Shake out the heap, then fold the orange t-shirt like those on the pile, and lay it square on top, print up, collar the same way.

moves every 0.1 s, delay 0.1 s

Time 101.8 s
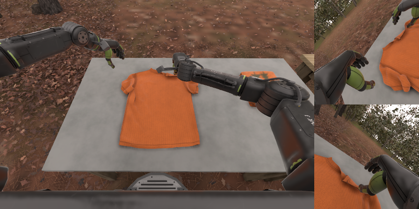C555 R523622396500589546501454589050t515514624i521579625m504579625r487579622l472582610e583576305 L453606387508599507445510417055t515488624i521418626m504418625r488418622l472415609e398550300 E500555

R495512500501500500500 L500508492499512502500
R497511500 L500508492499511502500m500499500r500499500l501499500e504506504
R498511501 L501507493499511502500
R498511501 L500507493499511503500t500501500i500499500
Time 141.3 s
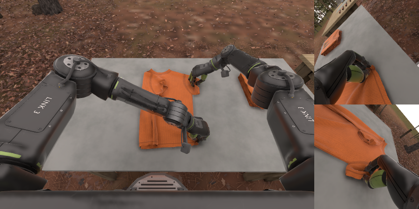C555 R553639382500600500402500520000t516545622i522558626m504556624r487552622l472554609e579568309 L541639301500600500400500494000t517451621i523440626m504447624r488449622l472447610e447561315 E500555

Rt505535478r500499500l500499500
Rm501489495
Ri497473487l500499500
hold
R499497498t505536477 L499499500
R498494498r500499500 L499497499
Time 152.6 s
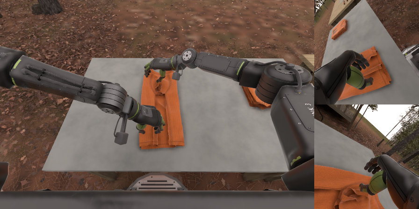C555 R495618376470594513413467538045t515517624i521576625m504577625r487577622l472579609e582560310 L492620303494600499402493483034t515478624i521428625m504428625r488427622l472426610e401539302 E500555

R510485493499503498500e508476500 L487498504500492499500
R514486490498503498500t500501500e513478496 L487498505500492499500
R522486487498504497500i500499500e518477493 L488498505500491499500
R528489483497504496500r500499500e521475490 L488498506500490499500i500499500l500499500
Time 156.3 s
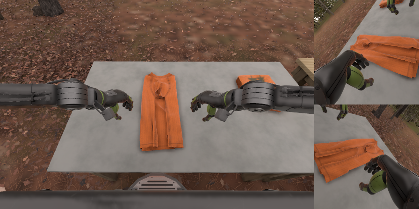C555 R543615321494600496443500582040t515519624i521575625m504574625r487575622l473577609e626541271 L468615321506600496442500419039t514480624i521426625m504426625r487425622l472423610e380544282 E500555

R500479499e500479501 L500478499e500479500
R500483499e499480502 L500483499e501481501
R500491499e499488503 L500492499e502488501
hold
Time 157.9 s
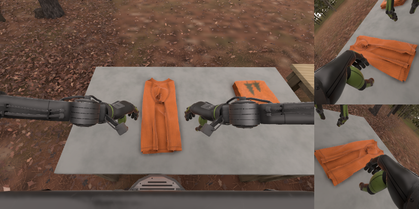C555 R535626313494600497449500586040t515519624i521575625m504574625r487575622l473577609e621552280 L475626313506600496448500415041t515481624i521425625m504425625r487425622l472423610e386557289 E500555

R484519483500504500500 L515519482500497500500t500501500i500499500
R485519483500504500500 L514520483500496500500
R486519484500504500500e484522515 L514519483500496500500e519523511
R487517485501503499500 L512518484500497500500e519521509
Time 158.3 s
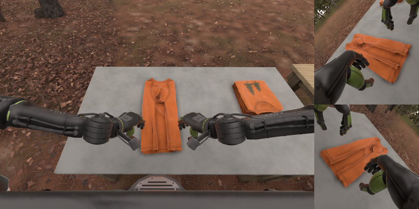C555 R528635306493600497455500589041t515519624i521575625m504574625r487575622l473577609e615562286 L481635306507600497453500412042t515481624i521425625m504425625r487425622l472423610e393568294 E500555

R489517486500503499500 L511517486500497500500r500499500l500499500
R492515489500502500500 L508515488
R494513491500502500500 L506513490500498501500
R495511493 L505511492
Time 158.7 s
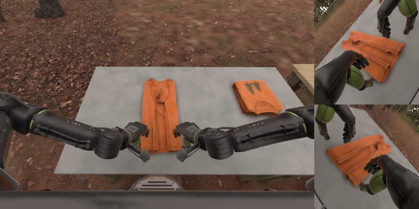C555 R524642301494600497458500591041t515519624i521575625m504574625r487575622l473577609e610571289 L486642300507600497456500410042t515482624i521425625m504425625r487424622l472422610e399576295 E500555

R496511494 L504511494501499500500
R498510495 L502511495
R498510495500501500500 L502510495
R498509495 L502509495500499500500
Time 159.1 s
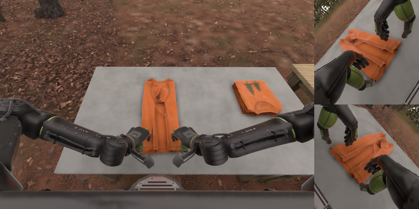C555 R522647299494600497459500591041t515519624i521575625m504574625r487575622l473577609e608575289 L487647298506600497458500409042t515482624i521425625m504425625r487424622l472422610e401581295 E500555

R498508496e496505502 L502508496e504504501
R499505497 L501505497
R500503498 L500503498
hold
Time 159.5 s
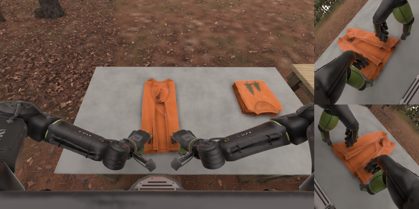C555 R522650298494600497460500592041t515519624i521575625m504574625r487575622l473577609e607577289 L488650297506600497459500409042t515482624i521425625m504425625r487424622l472422610e402583295 E500555

R500500499
hold
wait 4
R499499500
hold
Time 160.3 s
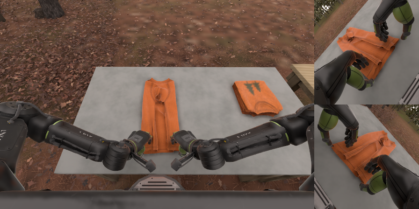C555 R522651298494600497460500592041t515519624i521575625m504574625r487575622l473577609e607577289 L488651297506600497459500409042t515482624i521425625m504425625r487424622l472422610e402583295 E500555

hold
hold
R500501499m500501500r500501500l500501500 L500500499t500501500i500499500m500499500l500499500
R500502499i500501500 L500502499t500502500i500498500m500498500r500499500
R500504500 L501505499
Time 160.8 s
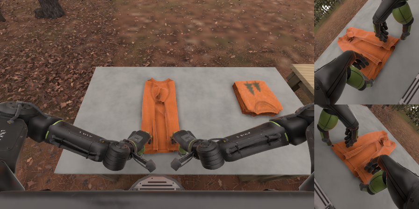C555 R522652298494600497460500592041t515519624i521575625m504575625r487575622l473578609e607578289 L488651297506600497459500409044t515482624i521424625m504424625r487423622l472421610e402583295 E500555

R500506501t500499500m500501500r500501500 L500506499r500498500l500499500
R499508501 L500507499m500499500
R499508500l500501500 L500508499t500501500i500499500m500499500l500498500
R500507500501501500500 L500508498
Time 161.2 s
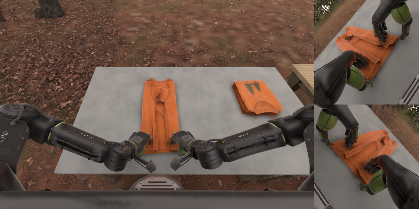C555 R521655299494600497460500592043t515518624i521576625m504576625r487576622l473578609e606579289 L488655297506600497459500409046t515483624i521423625m504422625r487422622l472420610e403585294 E500555

R500507500i500501500 L500507498t500502500i500499500m500499500r500499500
R500505500500500500500 L500505499
R500503500 L500504499
R500502500m500501500 Li500499500
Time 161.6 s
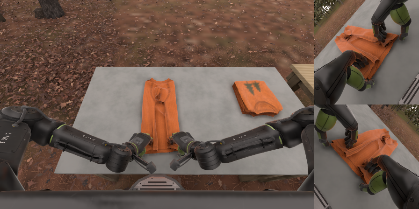C555 R521657299493600498460499592043t515518624i521576625m504575625r487576622l473579609e606581289 L488657297507600498459501409048t515485624i521423625m504423625r487421622l472419610e403586294 E500555

Lm500498501
Li500498500
Rm500502501 Lm501497501
Ri500502501
Li499497501m501497502
Rm500503501
Ri499503500 Lm500497502
hold
Rt500503500i500498500m500499500r500493500l500493500 Lt500496500i500502500m500500501r500506500l500506500
Rt501510499i500494500m500498500 Lt501486499i500507499m500503500
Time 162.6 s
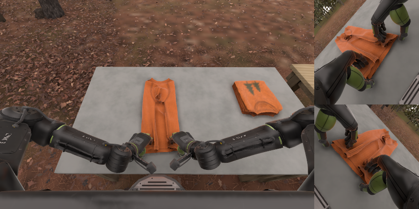C555 R521657300493600498460499592043t515518624i521576625m504576625r487576622l473578609e606581289 L488656297507600499459501409049t515485624i520421626m504422625r487421622l472419610e403587294 E500555

Rt501506499i500497500r500496500l500495500 Lt500494500i501504499m500501500
Rt502520495i500489498m500494499r500498500l500498500 Lt501481496i500512498m500506499r500504500l501503500
Rt499497501i500499500m500498501r500503500l500503500 Lt500499500i500502500m500500501
Lt500492499i500506500m500503501r500503500l500503500
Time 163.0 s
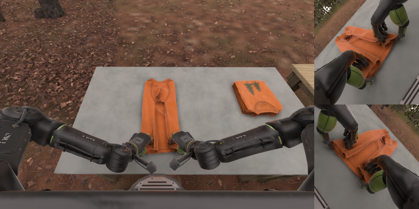C555 R521657300493600498460499592023t516532622i521570625m504571624r487570622l473572609e606581289 L489657297507600498459501409027t516470622i521429624m504426624r487428622l472426610e403586293 E500555

Rt499495501i500500501m500500501r500496500l500496500 Lt501487497i500509499m500505500r500503500l500503500
Rt500497500i500500501r500499500l500499500 Lt501488497i500508499m500505500
R500502499t500504500i500499500m500499500r500494500l500495500 Lt501485495i500511497m500507499r500504500l500504500
Rt501513497i500494498m500496499l500496500 L499502499t500496499i500506499r500504500l500505500
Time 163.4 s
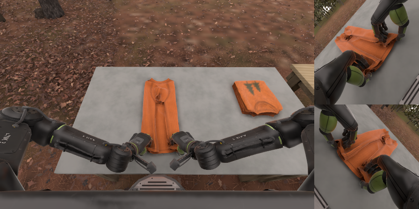C555 R521657300493600498460499592031t515525624i521570626m504571625r487570622l472571610e606581289 L489657297507600498459501409012t517459620i521435624m504430624r487432622l473429610e403586293 E500555

Rt500504499i500496499m500499499r500495500l500495500 Lt500499500m500503500r500504500
Rt502516495i500489498m500495499r500497500l500496500 Lt499504502i500501500m500501501r500503500l500503499
Rt500499501i500500501m500500501r500499500l500499500 Lt499506503i500499501r500503500l500503499
Rt501514496i499493498m500496499 Lt499507503i500498501l500502500
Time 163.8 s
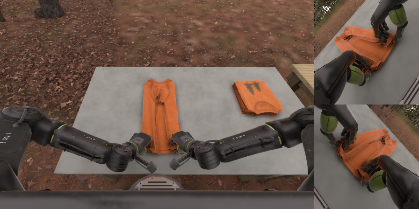C555 R521657300493600498460499592013t516537621i521564624m504566624r487564622l472566610e606581289 L489657297507600498459501409007t516458621i521439623m504434623r487436622l472434609e403586293 E500555

Rt502523490i499486495m500493498r500498500l500499500 Lt499506502m500500501r500502500l500502500
Rt502519492i500489496l500498500 Lt500504501r500502500
Rt501509496i500492498r500497500l500497500 Lt500503501i500498501m500500501
R500500499t501504499i500494499m500499501r500497500l500497500 Lt500504501i500497501r500499500l500498500
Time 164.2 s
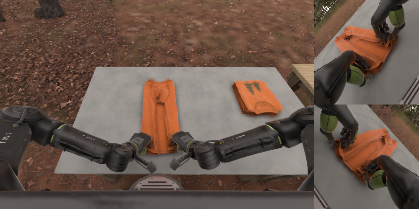C555 R521657300493600498460499592000t516547619i521561623m504560623r487562622l472564610e606581289 L489657297507600498459501409014t515465623i521438624m504434624r487438622l472437609e403586293 E500555

Rt501510496i499490497m500497500 L499502499t500504501i500499501m500502501r500498500
Rt501509496i499490497r500498500l500498500 Li500497501m500500501r500499500l500499500
Rt501505498i500492498r500498500l500498500 Lt501490497i500502499r500501500l500501500
Rt500500501i500495499m500499500 Lt502479493i500508498m500503499l500502500
Rt501508497i500490497m500497499 Lt504469486i499514495m500507498
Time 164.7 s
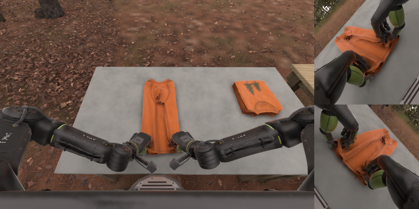C555 R521657300493600498460499592000t516547619i521561624m504559623r487559622l472561610e606581289 L489657298507600498459501409011t516463623i521439624m504435624r487438622l472436609e403586294 E500555

R500501499t502513494i499488496m500496499r500499500l500499500 Lt504468482i499518493m500509497r500501500
Rt503524486i499482493m501493497r500498500 Lt504470482i499519492m500508497r500502500l500501500
Rt504528483i499480492m501492497 L499502499m501507498l500502500
Ri499479492m501492497l500499500 Lt505470481i499521491m501508497r500503500l500502500
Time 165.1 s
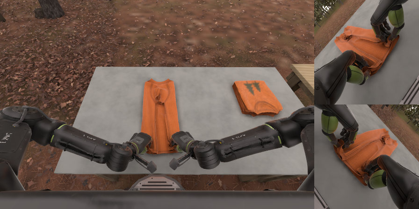C555 R521657300493600498460499592000t516547620i521560624m504558623r487557622l472560610e605581289 L489657297507600498459501409000t516455620i520440624m504439623r487439622l472437609e403586294 E500555

Rt505528483i499478491l500498500 Ll500502500
R500501500t505528482i500477490m500491496r500499500 Lt506469481i502522491m500508497l500502500
Rt506529482i502476490m500490496r500498500l501498500
Li502523491r500502500
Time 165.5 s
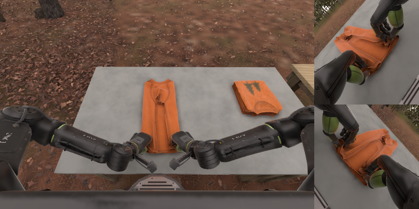C555 R521657300493600498460500592000t514548620i516561624m504557624r487556622l472558610e605581289 L489657298507600498459501409000t516454620i522440625m504440623r487442622l472440609e403586294 E500555

Lt505470481m500509497l500501500
Rt507530481 Lt505471481r500502500
Rl500499500 Li497522490l500501500
Lt508471481m501510496l500501500
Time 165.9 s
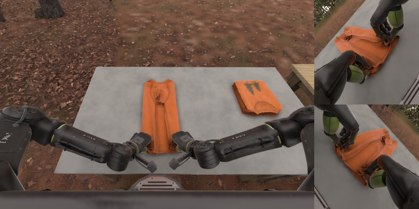C555 R521657300493600498460499592000t514548620i516561625m504557624r487555622l473557610e605581289 L489657298507600498459501409000t513452620i521442624m503440624r487443622l472441609e403586294 E500555

Rr500499500
Lr500501500l501501500
hold
Lt507470481
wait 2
Lm501511496r500501499l500501500
Li494521490
hold
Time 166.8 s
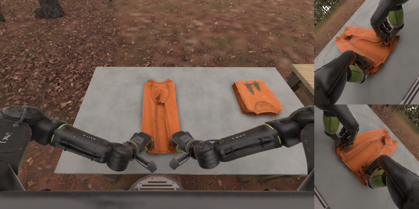C555 R521657300493600498460500592000t514548620i516561625m504557624r487554622l473556610e605581289 L489657298507600498459501409000t514451620i525443625m504440624r487445621l473443609e403586294 E500555

Lr500501500
Li495522490
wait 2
Lt509470480i498523489
hold
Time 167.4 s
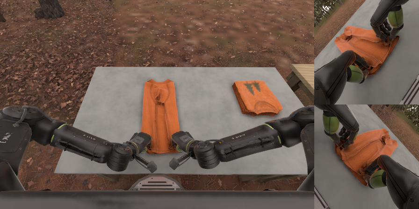C555 R521657300493600498460499592000t514548620i516561625m504557624r487554622l473556610e605581289 L489657298507600498459501409000t512451620i521443625m503439624r487446621l473444609e403586294 E500555

hold
Lm501512495
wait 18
R501497500e499496503 L498498499
R501492500 L498493499
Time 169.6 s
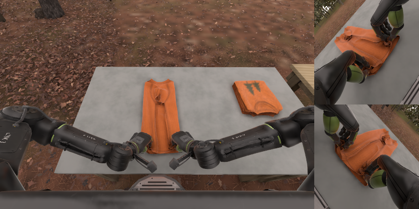C555 R521657300493600498460500592000t514548620i516561625m504557624r487554622l473556610e605580290 L489656298507600498459501409000t513451620i523443625m503439625r487446621l473444609e403586294 E500555

R500488500 L499490500l500501500
R500486500i503475490 L500487500e500492505
R500485501 L500485501e500490506
R500485502m501490495 L500484502e499490505
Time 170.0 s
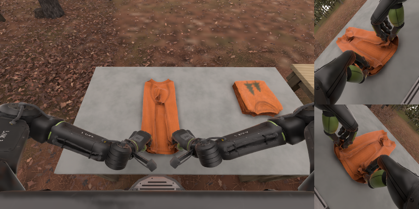C555 R521651300494600497460500592000t516550619i522558625m504557624r487554622l473556610e606577290 L489651298506600497459500409000t513451620i523443625m503439625r487446621l473444609e403583295 E500555

R499484503i497477489m500489495r500499500l500499500 L500484504e498490504
R499484505t505528482 L500484505e498490504
R499483506 L500483506e498489504
R500483506501500500500r500499500l500499500 L500482506e498488504
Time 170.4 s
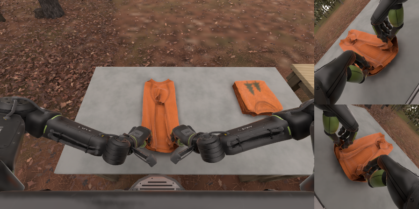C555 R521645302493600497460500592000t515552619i524556624m503557624r487553622l473555610e607572291 L489644300506600497459500409000t513451620i523443625m503439625r487446621l473444609e402578297 E500555

R500482508m502488495 L500481508501500499500e497486504
R500482509 L500482510
R499481511i495479490 L500482512
R499481512501500500500 L500481513
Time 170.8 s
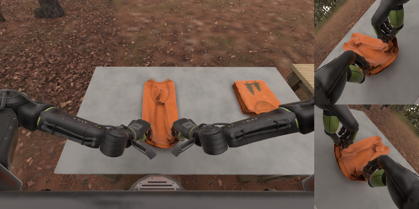C555 R521637307494600498460499592000t515552619i524556624m503557624r487553622l473554610e608567292 L489637305507600498459501409000t513451620i523443625m503439625r487446621l473444609e401572298 E500555

R500481514501500501500 L500481515501500500500
R500482515501500501500t506527482e501483502 L500482516
R500483517 L500482518501500499500
R499483518501500500500 L499482519501500499500
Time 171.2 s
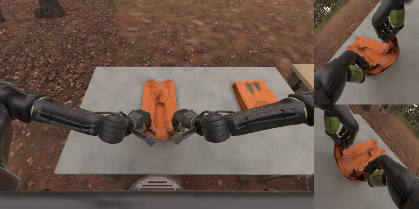C555 R521629314493600500460497592000t515552619i523556625m503557624r487553622l473554610e609560293 L489629312508600499459502409000t513451620i523443625m503439625r487446621l473444609e399566299 E500555

R500483520 L499483521502500499500e497482502
R500484522502500501500 L500483523e498484502
R500485523 L500485524e498488501
R500486524 L499486525501499499500e499487501
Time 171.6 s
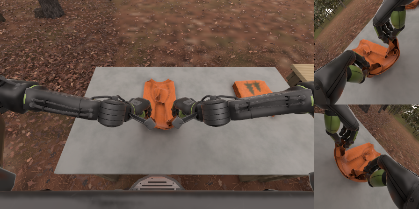C555 R521623324492600502461495592000t515552619i523556625m503557625r487553622l473554610e609554293 L489622322508600501458504409000t513451620i523443625m503439625r487446621l473444609e398560300 E500555

R500487525501500501500 L499487526502499499500
R500488526502500501500 L499488527502500499500
R500490527502500501500 L500489527
R499491527502500501500e495492506 L500491528502500500500
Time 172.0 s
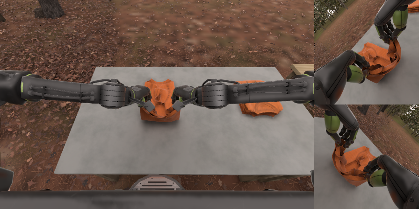C555 R521618335491600503460493592000t515552619i523556625m503557625r487553622l473554610e608551294 L488618334509600503459506409000t513451620i523443625m503439625r487446621l473444609e399555300 E500555

R500493528e493492506 L500492529502500499500e504496503
R500494529502500500500e494493506 L499494530502500499500e503495503
R500497528502500501500e492498506 L499496530502500499500e505495504
R500497528502500501500 L499497529502500499500
